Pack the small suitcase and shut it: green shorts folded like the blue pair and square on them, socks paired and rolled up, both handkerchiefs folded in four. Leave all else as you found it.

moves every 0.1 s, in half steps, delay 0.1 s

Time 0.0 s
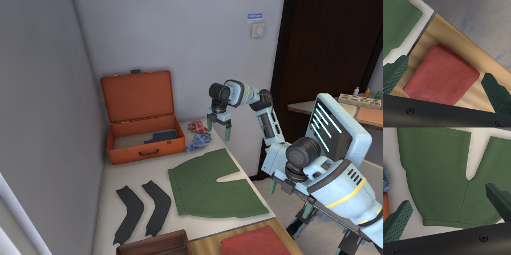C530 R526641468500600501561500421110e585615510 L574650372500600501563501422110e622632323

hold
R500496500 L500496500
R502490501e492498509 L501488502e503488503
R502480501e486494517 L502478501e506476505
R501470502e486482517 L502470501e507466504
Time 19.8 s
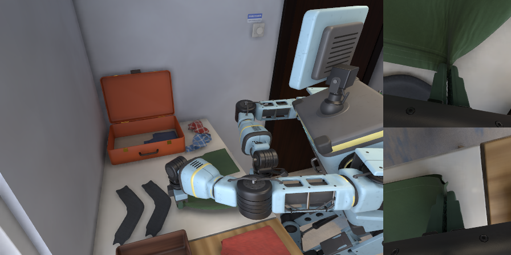C530 R563680408500600500525500403002e560615485 L481690406500600500525500403004e539620357

R492446534 L497478509
R491452538 L497478509
R490454543 L499480509
R489458545500500500500 L497480509
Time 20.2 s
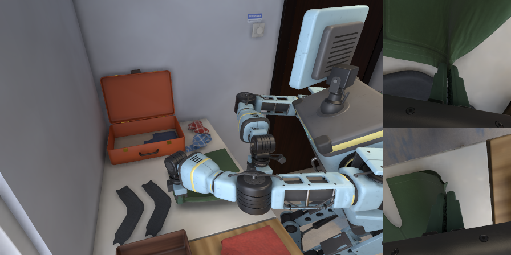C530 R561669415500600500525500403002e561608494 L481685408500600500525500403004e539618359

R487460546 L497482511
R487464548 L497482511
R487466548 L497482509
R489472541 L498486507
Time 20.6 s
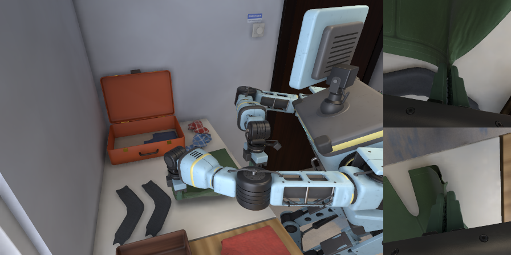C530 R558661426500600500525500403002e563605504 L480681410500600500525500403004e539616362

R492478530 L500490506
hold
R499496504
R500500500
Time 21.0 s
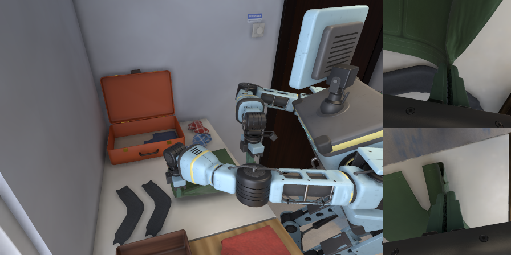C530 R557657431500600500525500403002e565603508 L480679411500600500525500403004e539616363

hold
hold
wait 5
B501497500
B504492500
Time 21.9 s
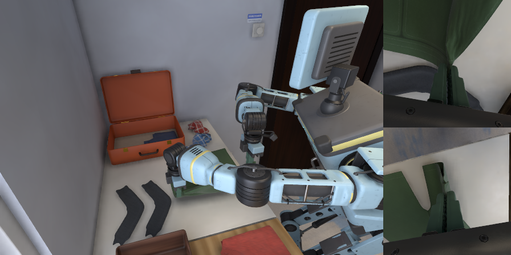C530 R557657431500600500525500403002e565603508 L480679411500600500525500403004e539616363

B507485500
B510479500
B512474500
B514470500
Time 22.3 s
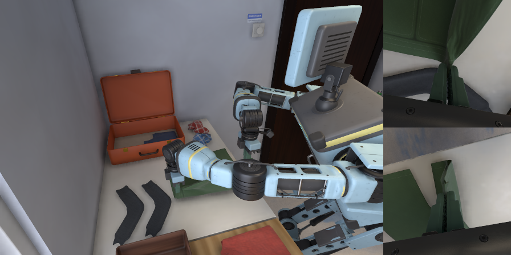C530 R554657440500600500525500403002e562603517 L478679420500600500525500403004e537616372

B515467500
L499500502 B516465500
B516465500
B516466500
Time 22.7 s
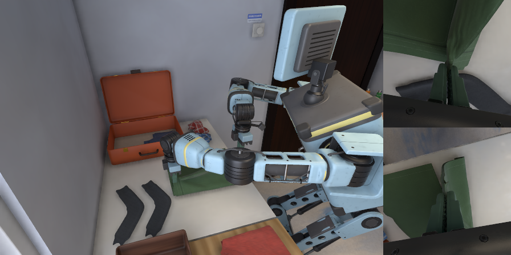C530 R550657456500600500525500403002e558603532 L473679436500600500525500403004e533616388

B515468500
B513471500
B511476500
B509481500
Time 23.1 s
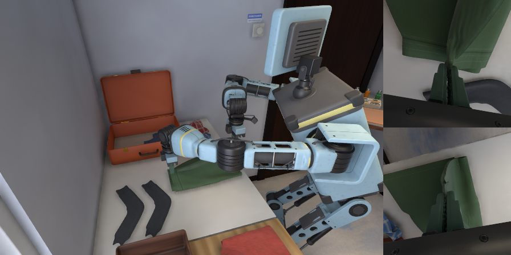C530 R546657469500600500525500403002e554603546 L469679450500600500525500403004e529616401

B506487500
B503494500
hold
hold
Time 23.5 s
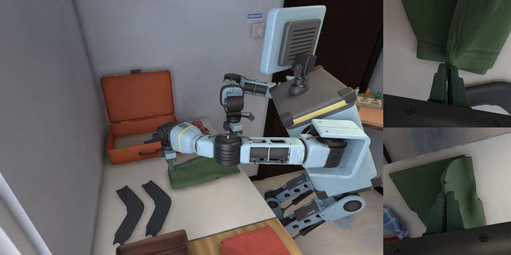C530 R545657473500600500525500403002e553603550 L468679454500600500525500403004e528616405

hold
hold
hold
hold
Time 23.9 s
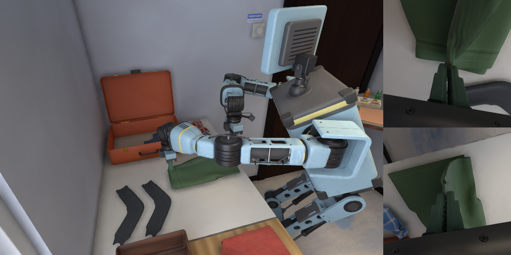C530 R545657473500600500525500403002e553603549 L468679453500600500525500403004e528616405

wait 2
R501500502
R497506511498500499500 L499502502498500501500
R494512523496500499500 L499504502496500501500
R492518534493500498500 L500506506495500504500
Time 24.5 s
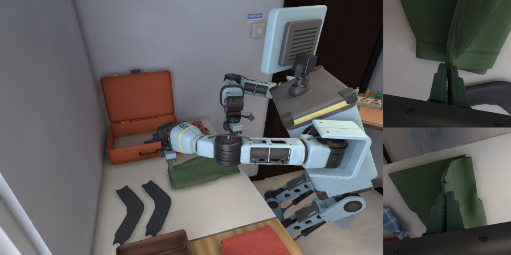C530 R544658475500600499525499403002e554605552 L468680454499600499525499403004e528616406

R491520538493500498500 L498506507495500504500
R489524541491500499500 L499508509495500504500
R488526543491500499500 L498508507493500504500
R489528541491500497500 L498510507493500504500
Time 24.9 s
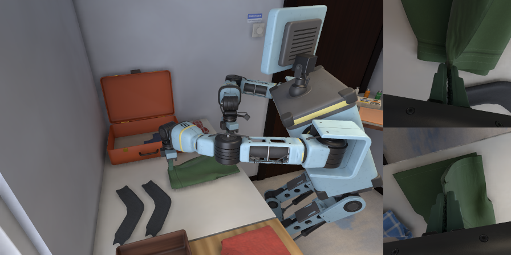C530 R542663484502600492525492404002e558610563 L468681455496600495525496403004e528616409

R489528539491500497500 L498510507492500502500
R490530536491500499500 L498510507492500502500
R490532536491500499500 L498510507491498505500
R492534534489500497500 L499512509491498505500
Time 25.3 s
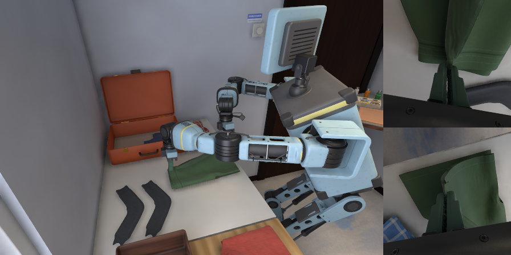C530 R540670492503599485525485404002e564616572 L467684457494599489526491404004e529617413

R493538531489500497500 L498514507491500505500
R492540530489500497500e529522533 L498514507493500504500
R491540526489500497500 L498514507493498504500
R493542525489500497500 L498514507493498504500
